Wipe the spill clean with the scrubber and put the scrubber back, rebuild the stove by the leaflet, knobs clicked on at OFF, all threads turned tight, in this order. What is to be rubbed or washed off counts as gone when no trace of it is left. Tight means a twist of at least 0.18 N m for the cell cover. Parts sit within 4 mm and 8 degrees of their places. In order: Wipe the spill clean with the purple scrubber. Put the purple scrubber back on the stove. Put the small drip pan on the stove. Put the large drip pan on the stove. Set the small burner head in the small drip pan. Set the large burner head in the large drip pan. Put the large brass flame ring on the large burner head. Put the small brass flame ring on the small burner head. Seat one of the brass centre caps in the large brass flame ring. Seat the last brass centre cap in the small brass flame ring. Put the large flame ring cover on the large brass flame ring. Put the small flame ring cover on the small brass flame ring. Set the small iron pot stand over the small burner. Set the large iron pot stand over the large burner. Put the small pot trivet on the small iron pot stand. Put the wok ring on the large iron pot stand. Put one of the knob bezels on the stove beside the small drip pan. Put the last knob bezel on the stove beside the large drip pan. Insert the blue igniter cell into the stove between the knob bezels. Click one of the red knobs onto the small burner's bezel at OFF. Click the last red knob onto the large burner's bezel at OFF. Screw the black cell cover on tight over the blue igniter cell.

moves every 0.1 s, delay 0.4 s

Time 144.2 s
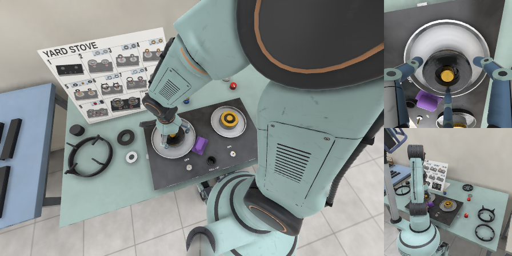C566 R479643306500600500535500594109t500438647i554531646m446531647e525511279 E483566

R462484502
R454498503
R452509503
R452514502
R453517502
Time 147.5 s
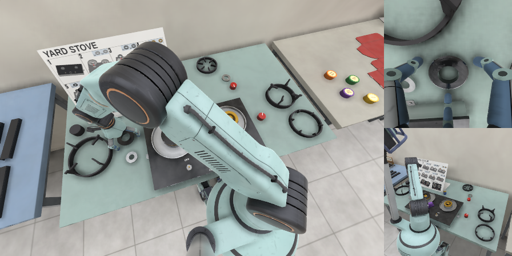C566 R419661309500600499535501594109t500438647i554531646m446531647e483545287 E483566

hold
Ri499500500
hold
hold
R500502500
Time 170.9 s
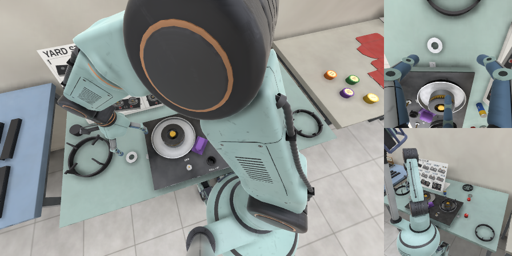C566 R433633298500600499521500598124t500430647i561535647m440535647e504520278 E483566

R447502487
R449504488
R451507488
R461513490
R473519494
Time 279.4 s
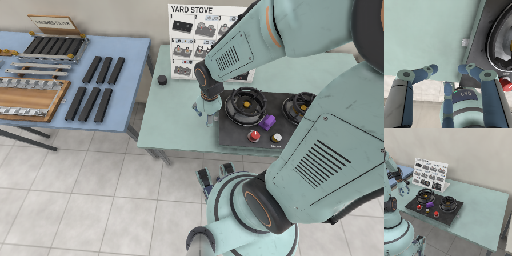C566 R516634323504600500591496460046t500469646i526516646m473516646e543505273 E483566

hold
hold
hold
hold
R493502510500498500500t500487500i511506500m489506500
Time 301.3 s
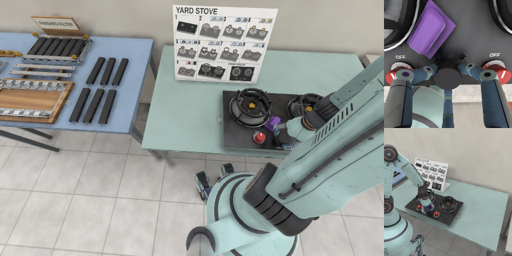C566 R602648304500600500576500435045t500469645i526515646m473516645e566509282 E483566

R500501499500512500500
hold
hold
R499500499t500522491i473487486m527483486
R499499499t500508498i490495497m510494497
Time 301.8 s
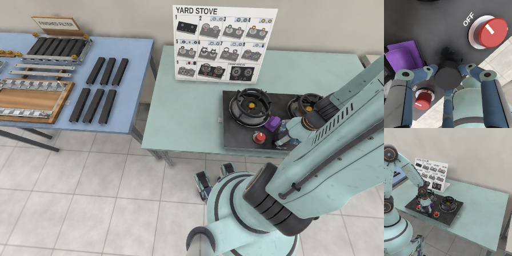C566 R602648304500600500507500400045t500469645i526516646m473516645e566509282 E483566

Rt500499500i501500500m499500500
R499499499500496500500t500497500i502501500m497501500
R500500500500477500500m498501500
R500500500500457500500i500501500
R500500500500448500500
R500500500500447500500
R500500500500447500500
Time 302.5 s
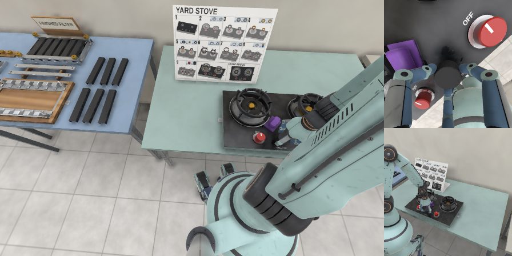C566 R602647304500600500513500401051t500466646i528517646m470516646e566508282 E483566

R500500500500446500500
R500500500500447500500
R500500500500447500500t500501500
R500500500499447500500i500499499
R500500500499447500500
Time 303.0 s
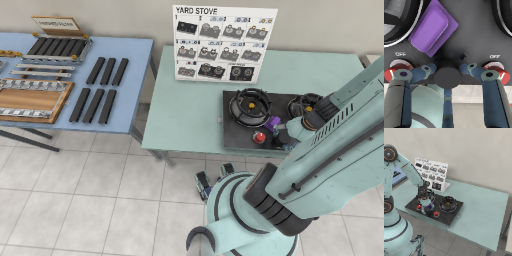C566 R602647304500600500590500455052t500466646i528518646m470517646e566508282 E483566

R500500500500447501500
R500500500500447501500i500499500
R500500500500447500500
R500500500500446500500
R500500500500448500500i499499500
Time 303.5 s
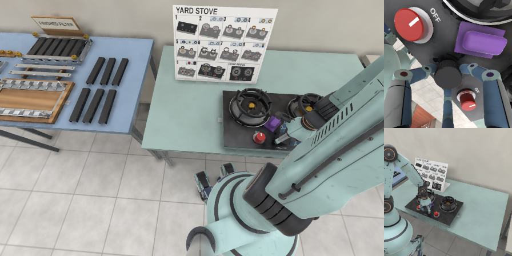C566 R602647304500600500585500553052t500466646i529518646m470517646e566508282 E483566

R500500500500448500500
R500500500500447500500
R500500500500447500500
R500500500500446500500
R500500500500446500500
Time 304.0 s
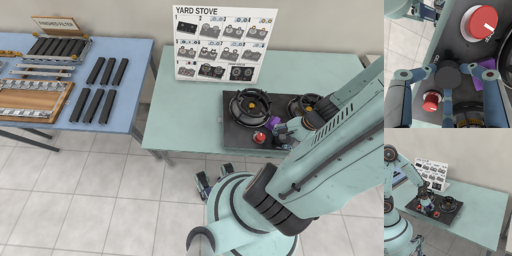C566 R602647304500600500501500600052t500466646i529517646m470517646e566508282 E483566

R500500500500446500500
R500500500500450500500
R500500500500469500500
R500500500500489500500
hold
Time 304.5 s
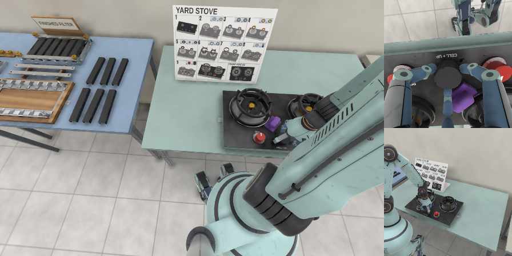C566 R602647304500600500416500554052t500466646i529517646m470517646e566508282 E483566

hold
Rt500503501i502500501m503499501
R500501500
Rt500499501m503498501
R500502500t500505498i494496498m506497498
Rt500517494i479488492m520488491
Rt500527488i467481482m532482481
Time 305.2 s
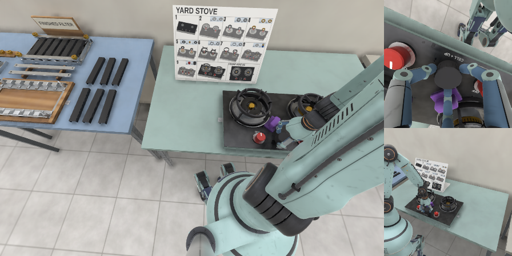C566 R602647304500600500402500519051t500467646i529517646m471517646e566508282 E483566

Rt500530486i465480479m535480478
R500501499
Rt500528487
R499502500
hold
hold
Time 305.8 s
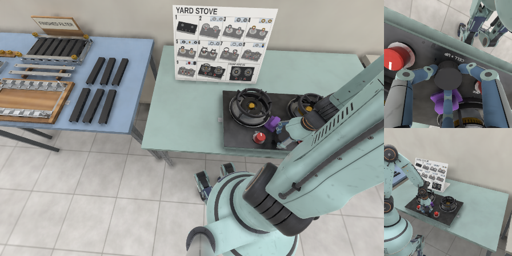C566 R602648304500600500402500519046t500470646i527516646m473515646e566509282 E483566

R500501500499504500500
R500501499499523500500
R500501499500543500500
R500501500500552500500
R499502500500555500500
R500502500500555500500
R500501500500555500500
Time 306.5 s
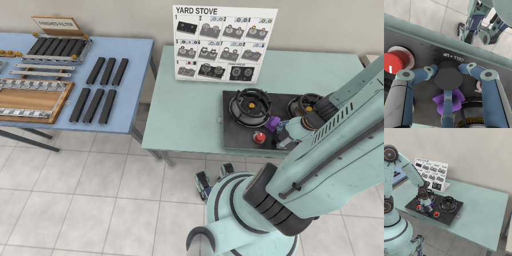C566 R602648304500600499406500533045t500470646i527515645m473515645e567509282 E483566

R500501500500555500500i465482479m534480479
R500502500500554500500
R500501500500554500500
R500501500500554500500
R500502500500554500500
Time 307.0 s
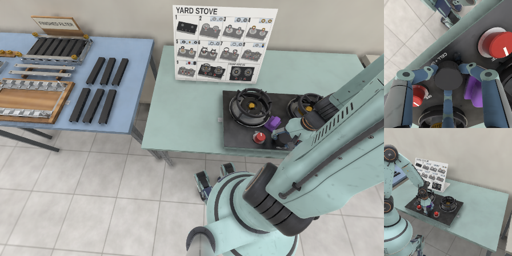C566 R602648304500600500478500598045t500470646i528515645m473515645e567509283 E483566

R500501500500554500500
R501501500500554500500
R501502500500553500500
R501501500500555499500
R501501500500554499500
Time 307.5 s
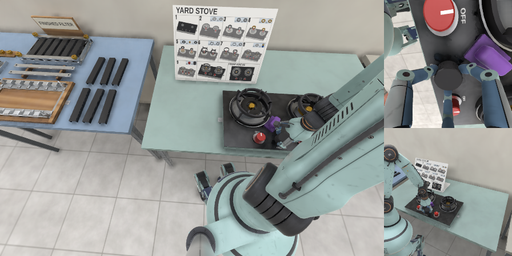C566 R602648304500600500572500570045t500470646i527516645m473515645e567509283 E483566

R501501500500554500500
R501501500500554500500
R501501500500554500500
R501501500500552500500i463484479m531478480
R500500500500491500500i459490479m526472481
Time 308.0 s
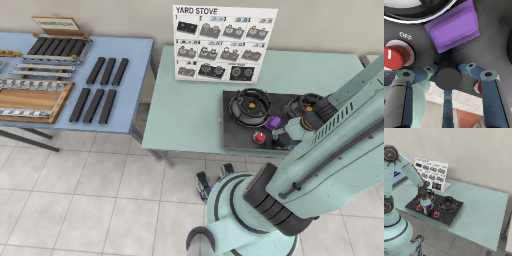C566 R602649304500600500597500474045t500470646i528515645m474515645e567509283 E483566

Ri459497481m523466481
hold
hold
hold
R500500499500500500500i463493481m529469479
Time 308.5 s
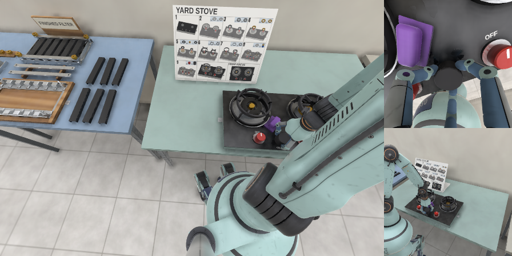C566 R602649304500600500563500423045t500470646i529509645m478522645e567509282 E483566

hold
R499500499
Ri464494482m529468478
R500500500
Ri465495482m529467478
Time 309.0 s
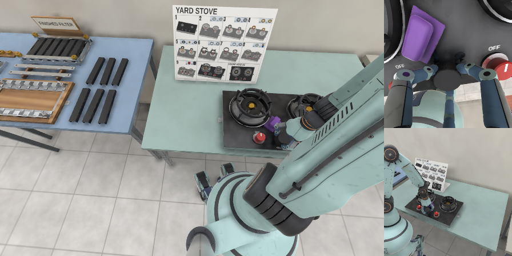C566 R602649304500600500570500429045t500470646i526511645m474520646e567509283 E483566

hold
hold
Rt500527487i468494483m531469478
Rt500513495i485495494m517486493
R499500499t500499500i501500500m501500500
Rt500498500i502501500m498501500
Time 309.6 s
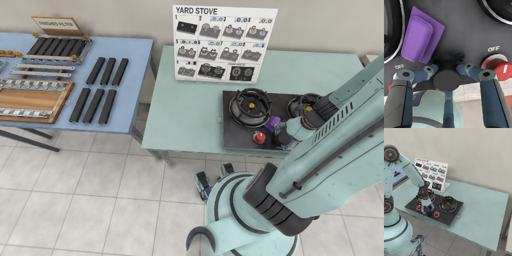C566 R602649305500600499571500429045t500470646i524513645m472518646e567509283 E483566

Rt500496500i503503500m496501500
Rt500489500i511508500m490504500
Rt500485500i515511501m488505500
Rt500489500i512508501m492503500
Rt500495501i506504501m497501500
Rt500496501i501501500
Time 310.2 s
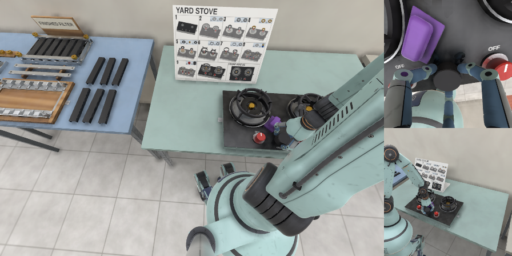C566 R602649305500600500570500429052t500466646i528514645m469520646e567509283 E483566

Rt500496501
R499493499t500495501
R497482498t500495501
R501469495
R508459492t500501499
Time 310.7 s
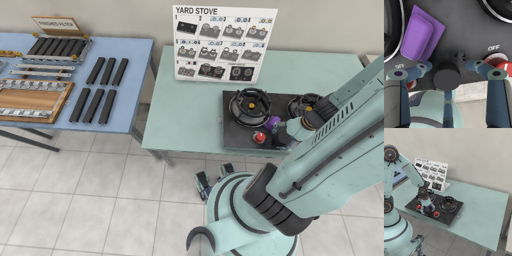C566 R602648305500600500570500429076t500456646i541523646m460524646e567509283 E483566

R515456490
R518458489
R517462490t500501500
R514469491
R510478494
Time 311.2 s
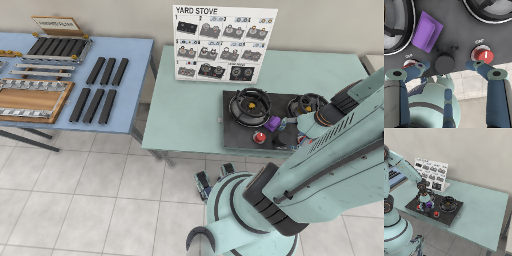C566 R604633302500600500570500429078t500452647i540523646m460524646e558505273 E483566

R507485496
R505491498
hold
R500500500
hold
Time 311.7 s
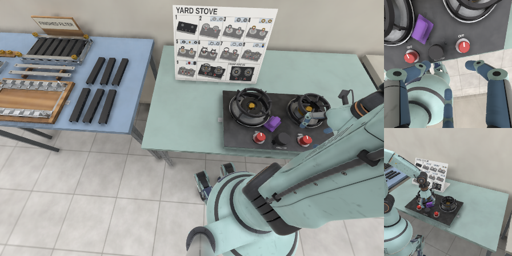C566 R612616297500600500571500429077t500454646i540523646m460524646e550502265 E483566

hold
hold
hold
hold
hold
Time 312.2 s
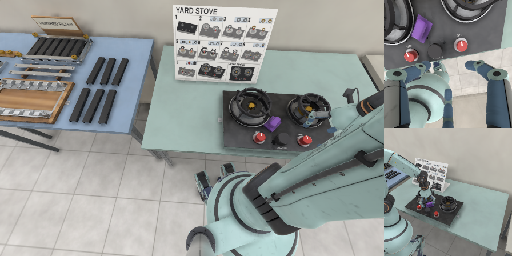C566 R612615297500600500571500429077t500454646i540523646m460524646e549502264 E483566

hold
hold
hold
hold
hold
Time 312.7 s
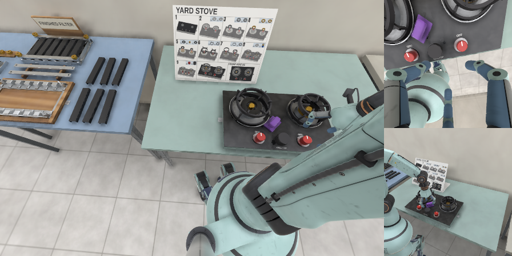C566 R612615297500600500571500429077t500454646i540523646m460524646e549502264 E483566

done
